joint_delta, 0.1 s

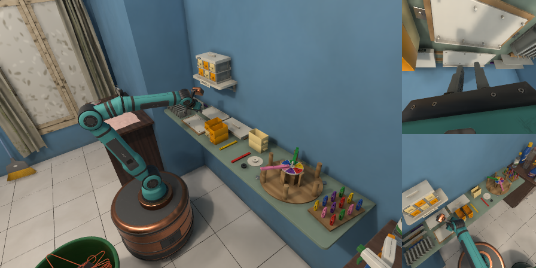R joints -35 -24 123 29 51 -50, 389 335 989, 20 61 -77, -95 31 -1, 23. Base. Camera 754 -1035 1718, -22 81 -55, 98 19 -11

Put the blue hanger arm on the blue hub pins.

R386495509436446629500
